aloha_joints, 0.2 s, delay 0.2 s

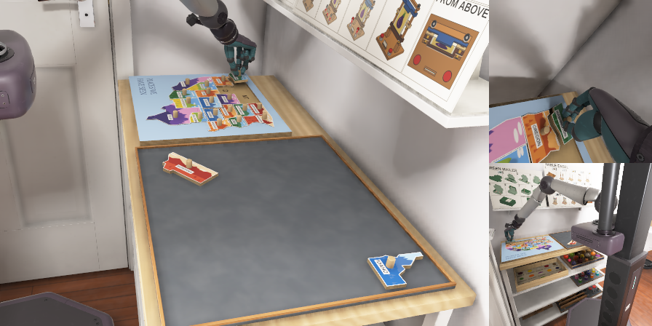R joints -30 74 -2 52 12 8 -14, 719 382 47, 15 4 -99, 83 53 14, 4, tips 15 36 124, 23 55 125, 6 56 125, -10 42 56, -22 42 51. Torso joints 719. Base. Camera 165 -879 511, 37 79 -49, 92 -39 6
[-0.522, 1.300, -0.036, 0.914, 0.209, 0.136, -0.250, 0.04, 0.015, 0.036, 0.124, 0.023, 0.055, 0.125, 0.006, 0.056, 0.125, -0.010, 0.042, 0.056, -0.022, 0.042, 0.051, 0.719, 0.000, 0.000, 0.000]

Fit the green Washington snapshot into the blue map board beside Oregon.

[-0.524, 1.319, -0.045, 0.895, 0.293, 0.147, -0.343, 0.00, 0.015, 0.044, 0.122, 0.022, 0.051, 0.124, 0.006, 0.053, 0.123, -0.011, 0.042, 0.057, -0.022, 0.042, 0.051, 0.719, 0.000, 0.000, 0.000]
